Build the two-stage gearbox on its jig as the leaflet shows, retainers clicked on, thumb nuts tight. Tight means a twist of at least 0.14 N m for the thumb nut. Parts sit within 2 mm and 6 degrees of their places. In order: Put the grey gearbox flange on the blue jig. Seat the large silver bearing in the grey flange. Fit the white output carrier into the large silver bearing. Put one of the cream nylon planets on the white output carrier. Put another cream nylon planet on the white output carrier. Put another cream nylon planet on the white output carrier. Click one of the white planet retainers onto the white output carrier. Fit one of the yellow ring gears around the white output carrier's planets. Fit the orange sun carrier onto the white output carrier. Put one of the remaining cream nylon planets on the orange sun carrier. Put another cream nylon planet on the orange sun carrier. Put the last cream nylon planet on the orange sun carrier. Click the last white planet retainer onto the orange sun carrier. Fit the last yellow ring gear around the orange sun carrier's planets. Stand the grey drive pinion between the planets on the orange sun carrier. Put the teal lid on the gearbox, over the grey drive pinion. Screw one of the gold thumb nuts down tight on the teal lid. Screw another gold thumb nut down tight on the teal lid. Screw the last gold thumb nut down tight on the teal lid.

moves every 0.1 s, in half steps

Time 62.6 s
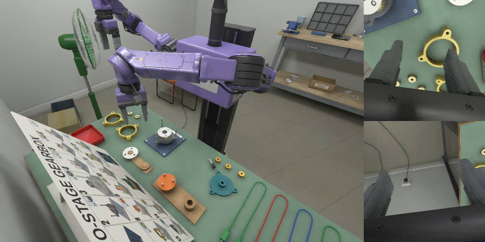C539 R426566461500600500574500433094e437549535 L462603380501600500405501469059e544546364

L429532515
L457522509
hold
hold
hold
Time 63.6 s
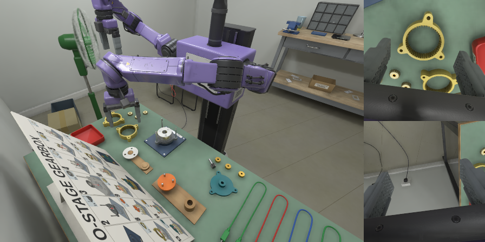C539 R426566461500600500574500433094e437549535 L453607382500600500405500469090e536550369

hold
L500512500
L500532500
L500550500
L500558500
L500556500
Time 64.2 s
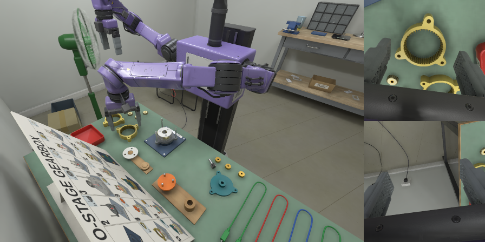C539 R426566461500600500574500433094e437549535 L452613382500600500405500469090e535552369

L501552502
L500542500e496524493
L500532500
L500522500
hold
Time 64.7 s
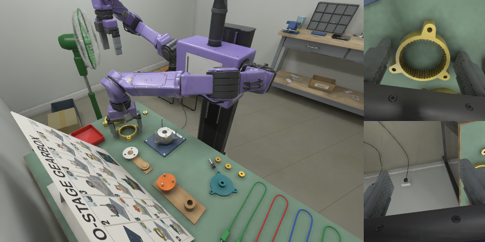C539 R426566461500600500574500433094e437549535 L452621382500600500405500469090e534556367

hold
hold
hold
L500500500500500500460
L500500500500500500460
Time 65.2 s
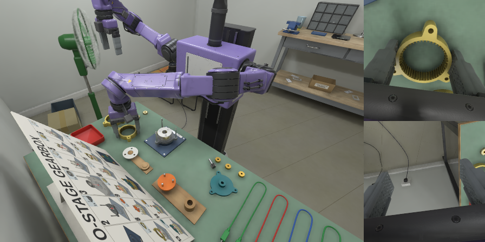C539 R426566461500600500574500433094e437549535 L452622382500600500405500469071e534556367

L500500500500500500460
L500500500500500500490
L500500500500500500490
L500500500500500500490
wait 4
L502482499500494500500
L505464497500488500500
L516446496500476500500
L527440495500466500500
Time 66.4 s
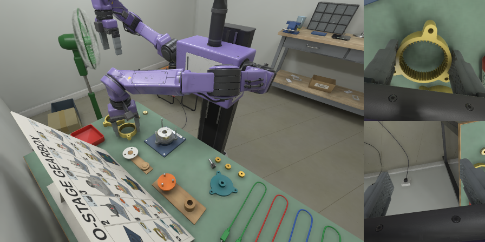C539 R426566461500600500574500433094e437549535 L453619382500600500406500466071e535554367

L539440493500458500500
L549442490500456500500e545452483
L555446489502454499500
L561450488502454499500
L564454488502452499500
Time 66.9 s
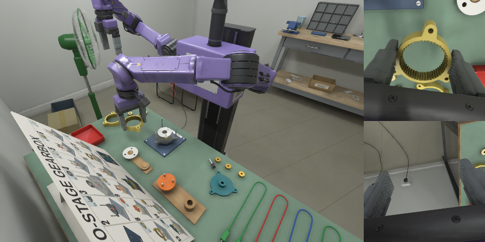C539 R426566461500600500574500433094e437549535 L461608380499600500419499441071e545544364

L566458487501452497500
L568462486501452497500
L569466486501452497500e566460487
L572472486499452498500e570464487
L574476485500452500500
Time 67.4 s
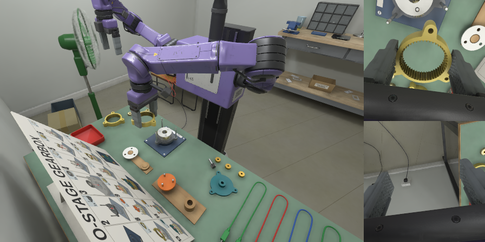C539 R426566461500600500574500433094e437549535 L475600377500600500445500416071e557535362

L576482484500454500500
L576486484502454499500
L569496486501458497500
L560504488501462497500
L541508492501474497500
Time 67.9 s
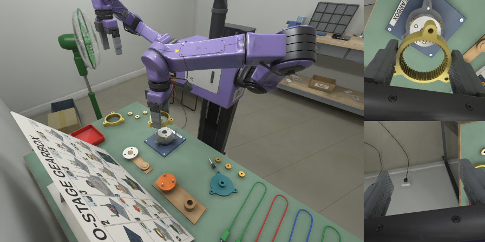C539 R426566461500600500574500433094e437549535 L489598374500600500473500404071e571529360

hold
L508502498500494500500
hold
L500500500
hold
L500502500
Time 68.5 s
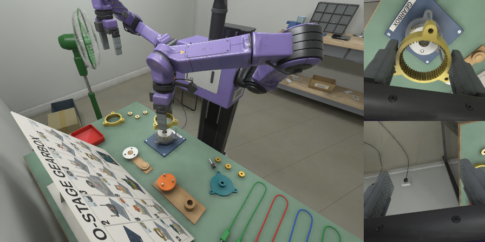C539 R426566461500600500574500433094e437549535 L492598374500600500479500402071e574529360

L500510500
L500520500
L500526500
L502526499e497514490
L500524500
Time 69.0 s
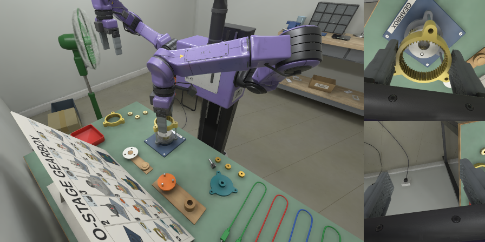C539 R426566461500600500574500433094e437549535 L492602374500600500479500402071e573530360

L500524500
L500524500
L500524500
L500526500
L500526500
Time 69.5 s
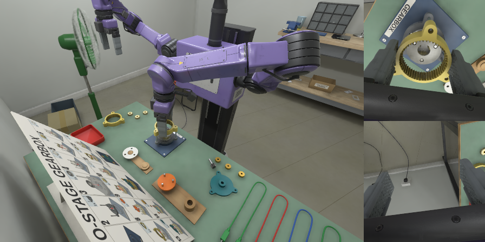C539 R426566461500600500574500433094e437549535 L492607374500600500479500402071e572532358

L500524500
L500520500
L500516500
L500512500
L500510500
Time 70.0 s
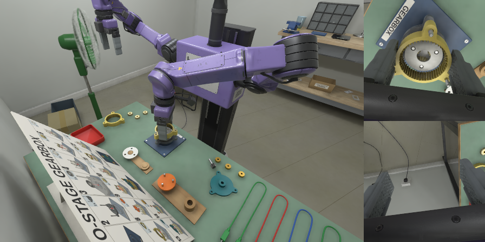C539 R426566461500600500574500433094e437549535 L492610374500600500479500402071e571533358

L500510500
hold
hold
hold
hold
L502506499
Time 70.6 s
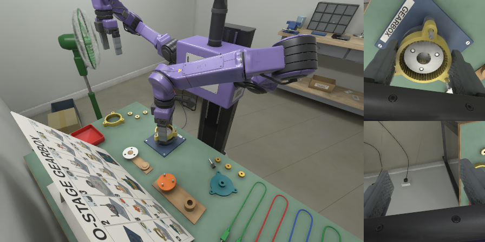C539 R426566461500600500574500433094e437549535 L492612374500600500479500402071e571533358

L502512499
L502516499
L500516500
hold
hold
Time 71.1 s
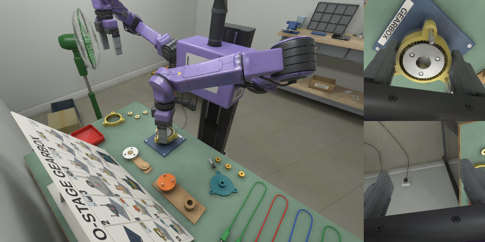C539 R426566461500600500574500433094e437549535 L492615374500600500479500402071e570534357

hold
hold
L500502500500500500514
L500500500500500500509
hold
hold
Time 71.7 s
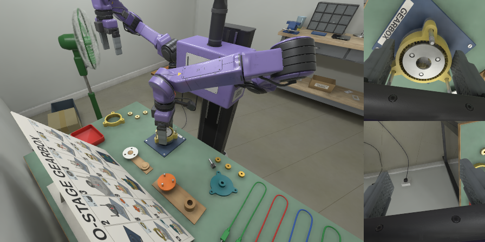C539 R426566461500600500574500433094e437549535 L492615374500600500479500402080e570534357

hold
hold
L500482500e506500499
L500462500e510492502
L500438500e514482509
L502426499e516476514
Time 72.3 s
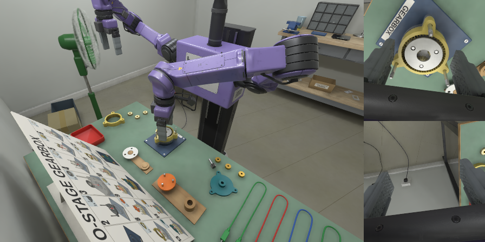C539 R426566461500600500574500433094e437549535 L492609374500600500479500402080e571533357

L501430486500498500500e517480511
L504442469
L504456436500496500500
L506468406500496500500
L508478384500494500500
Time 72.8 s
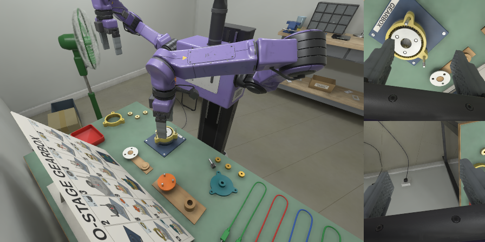C539 R426566461500600500574500433094e437549535 L492598363500600500481500402080e575531358

L508486371500494500500e512526480
L510494366500492500500e507530478
L510502366e499534478
L511510367499494498500e493534479
L511518376499494498500
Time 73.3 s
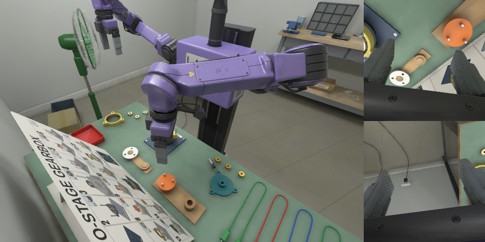C539 R426566461500600500574500433094e437549535 L494598337500600501485501401080e577537354

L508522396497494499500
L505522420
L503516451
hold
hold
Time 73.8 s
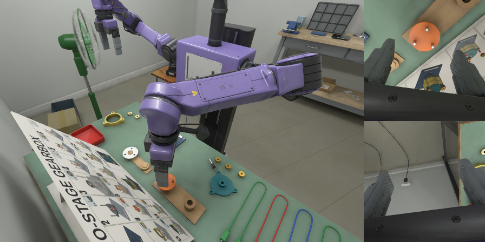C539 R426566461500600500574500433094e437549535 L495601325500600500488500401080e574541352

hold
hold
L500522500500500500486
L500544500
L500558500
L501560497
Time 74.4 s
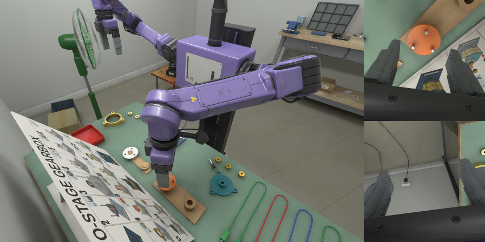C539 R426566461500600500574500433094e437549535 L495605325500600500488500401066e574543351

L501554497e501526488
L500548500
L500538500
L500528500
hold
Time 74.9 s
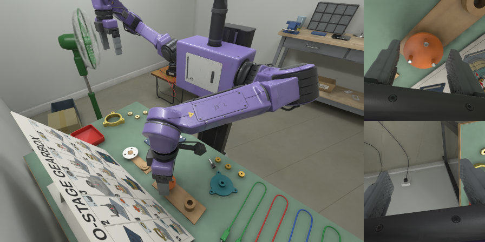C539 R426566461500600500574500433094e437549535 L495615324500600500488500401066e574547349

hold
L501502502
hold
hold
hold
L500500500500500500460
